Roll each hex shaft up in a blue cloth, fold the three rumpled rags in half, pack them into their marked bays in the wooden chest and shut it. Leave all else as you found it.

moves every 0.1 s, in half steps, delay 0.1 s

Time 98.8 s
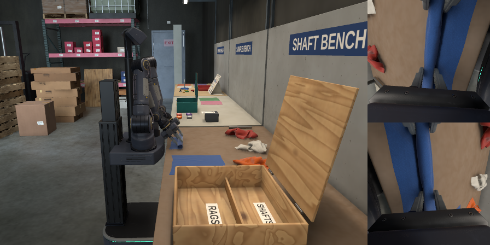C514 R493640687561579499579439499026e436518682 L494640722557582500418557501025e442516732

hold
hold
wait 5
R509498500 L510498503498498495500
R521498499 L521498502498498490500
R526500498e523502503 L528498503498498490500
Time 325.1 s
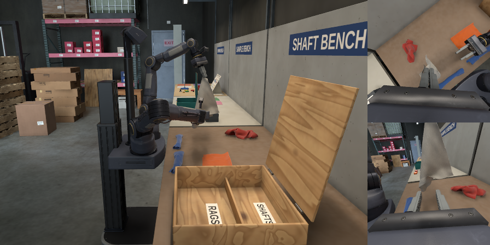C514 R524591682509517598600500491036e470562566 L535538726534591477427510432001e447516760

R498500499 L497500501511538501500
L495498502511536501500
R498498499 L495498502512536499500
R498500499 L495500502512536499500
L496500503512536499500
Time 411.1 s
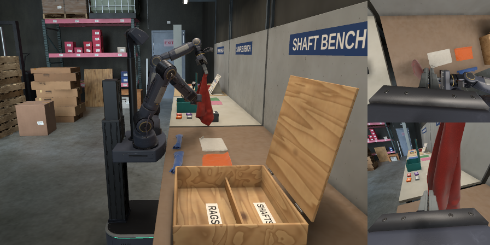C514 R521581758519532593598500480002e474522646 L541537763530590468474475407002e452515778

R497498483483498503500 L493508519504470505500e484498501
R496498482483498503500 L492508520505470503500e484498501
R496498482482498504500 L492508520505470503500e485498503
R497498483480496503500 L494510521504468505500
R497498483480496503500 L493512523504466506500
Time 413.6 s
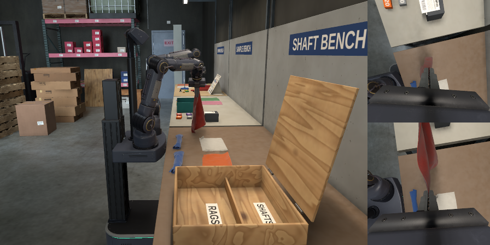C514 R522572739502594533600500495002e464517666 L529559788509599512596494474002e446514776

R501488494484498501500 L487516507495472504500
R501488494484496501500 L488516505495474504500
R500490496484496501500 L487516503496476503500
R500490496487498500500 L487514503496480503500
R499490497488498501500 L489512503496486503500
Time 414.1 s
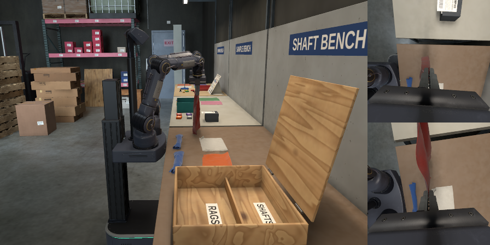C514 R523569738501598519600500497002e466518673 L526563790504599510600497497002e446514775

R500492496488498501500 L490512502498492504500
R499492497488498501500 L493510501
R499492497489498499500 L493510501497500501500
R499494497491498500500 L493508501
R499494497494498499500 L493506501497500501500
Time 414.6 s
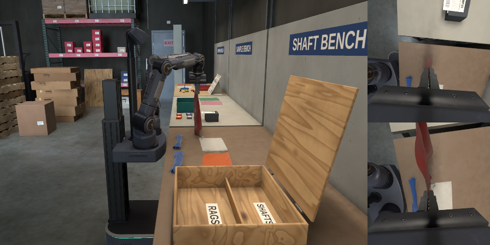C514 R523567738500600510600500498002e468519677 L525567791502600508600498500002e446514776

R499494497494498499500 L494504499499500502500
R498496499496498500500 L495504497499500502500
R498496499496498500500 L496504498
hold
hold
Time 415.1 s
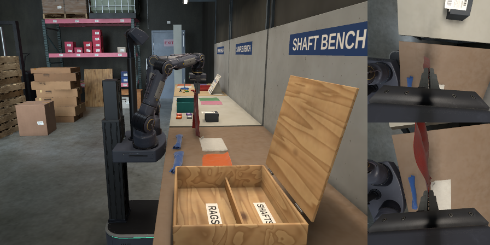C514 R524566738500600505600500500002e469520680 L524568791500600507600500500002e446514776

L496498498
hold
hold
hold
hold
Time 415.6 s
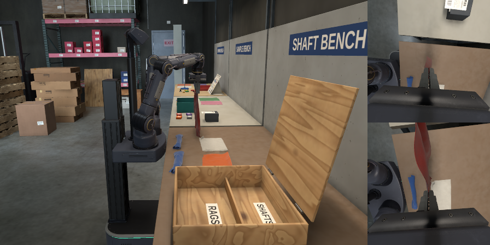C514 R524566738500600506600500500002e469520680 L524568791501600507600500500002e446514777

hold
R497498496
L497498496
hold
hold
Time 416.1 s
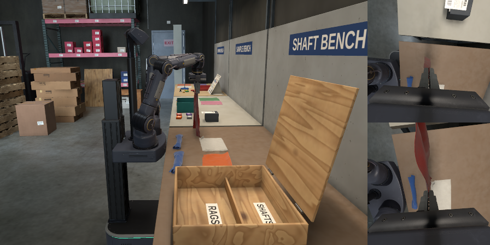C514 R524566738500600506600500500002e469520679 L524568791501600507600499500002e446514777

hold
R503500504 L503498508
R508502511 L509498518
R517504511 L517500515
R525504504499500497500 L523502507499500497500
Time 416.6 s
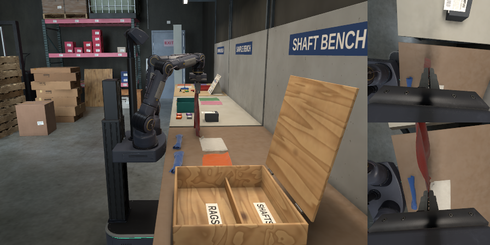C514 R526567740500600505600500500002e471521682 L526568793500600507600500500002e449514774

R532506499501500494500 L531506500501500494500
R535512498499500493500 L535510498499500493500
R538518497499500493500 L538518497500500491500
R538524497500500491500 L537524499500500491500
R535528498500500491500 L535526498502500492500
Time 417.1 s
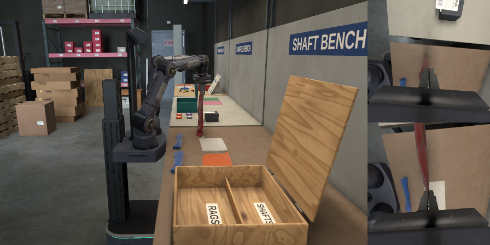C514 R535571739506600505600494500002e475524684 L536572793506600507600494499002e456515770

R532528499502500492500 L532528499501498494500
R534528499501500494500 L533528497499498493500
R535528498501500494500 L535528498499500493500
R535530498499500493500 L534526499501500494500
R535528498499500493500 L535526498501500494500
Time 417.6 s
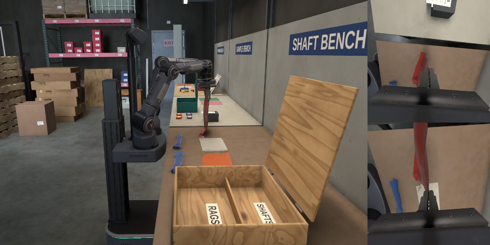C514 R545579739511599505599489499002e478526686 L545580793511599507599489500002e463516766

R532528499501500494500 L533526497501500494500
R533526497501500494500 L535528498499500493500
R533528497501500494500 L534528499499500493500
R534528499501500494500 L534526499499500493500
R534528499501500494500 L533526497501500494500
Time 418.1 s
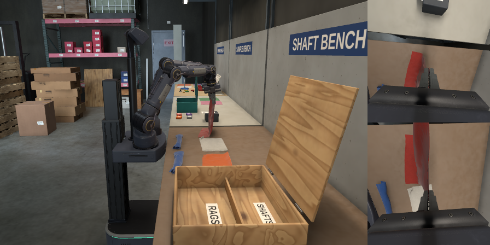C514 R554587739516599505599484499002e483529687 L554588793516598506599484500002e471519764

R535528498499500493500 L533528497501500494500
R532528499 L532528499501500494500
R532528499500498496500 L531526500501500494500
R532528499501498494500 L532528499501500494500
R532530499501500494500 L533528497499500493500
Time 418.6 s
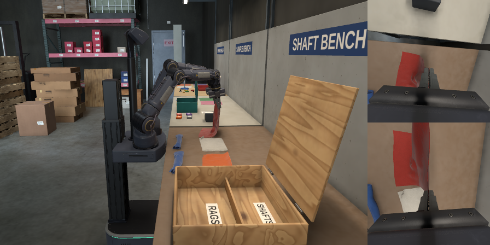C514 R563594739521598505598479500002e488534690 L563596793521598507598479500002e479522763

R532530499501500494500 L533528497499500493500
R533530497499500493500 L532528499e534520490
R532528499499500493500 L532530499501500494500
R530526498501500494500 L530526499501500494500
R517518497 L519516498
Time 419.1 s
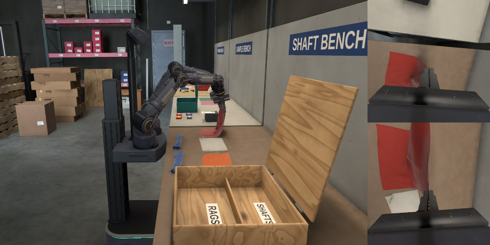C514 R572603739525597505597474500002e493539692 L572604793525597507597475500002e486527761

L505504498
hold
hold
R498498499
hold
hold
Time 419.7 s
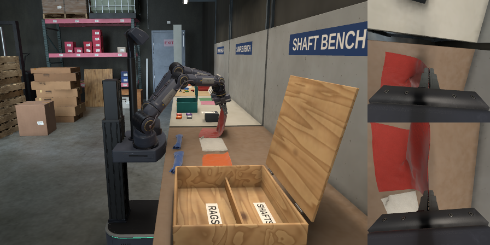C514 R573603739526596506597474500002e493539692 L573605793526596507597474500002e487527761

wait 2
R481504497498502495500 L485504499501500494500
R465508498498504490500 L471508499503502490500
R455510500499504488500 L464510500504504488500
R456512498501504489500 L467512499504504488500
R461516498501504489500 L469516500502502487500
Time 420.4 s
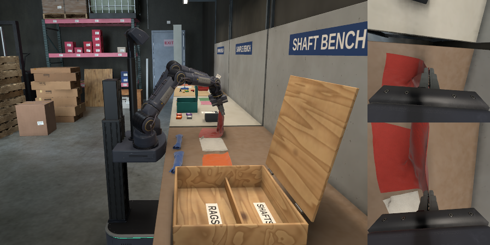C514 R566606740532595504595468498002e485532691 L568607793532594508595468498002e480523762

R461516498499504488500 L467516499502502487500
R460518500499504488500e458478512 L467516499503502490500
R461518498499504488500 L469516500503502490500
R462520499499504488500 L470518501503502490500
R461522498498504490500 L469522500501502489500
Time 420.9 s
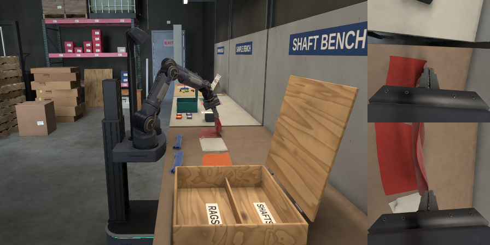C514 R557611739542591503591459494002e475527693 L560611794541591509591459495002e471519765

R462524499498502490500 L471522499501502489500
R464524500500502491500 L471524499502502487500
R465526498499504488500 L471524499504502488500
R465526498499504488500 L471524499503502490500
R465528498499504488500 L473526500501502489500
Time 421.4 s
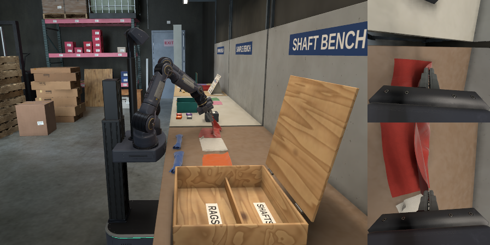C514 R548617739550587500586450492002e465525698 L553618794550586510586450492002e466517770

R467528499498504490500 L475526501501502489500
R467528499498504490500 L473528500501502489500
R467530499498502490500 L473528500501502489500
R467530499498502490500 L473528500500502491500
R469530500500502491500 L476528499500502491500
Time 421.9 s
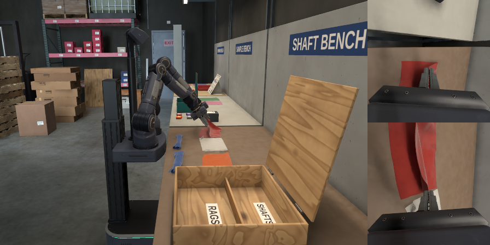C514 R539625740557582498581443491002e455527708 L547626794558581509581442491002e464518780

R471532499500504491500 L479528498501502489500
R474534498498504490500 L478530500501500489500
R476532499498502490500 L480532499500500491500
R477534497498502490500 L481534497502502492500
R479536498500502491500 L483534498502502492500
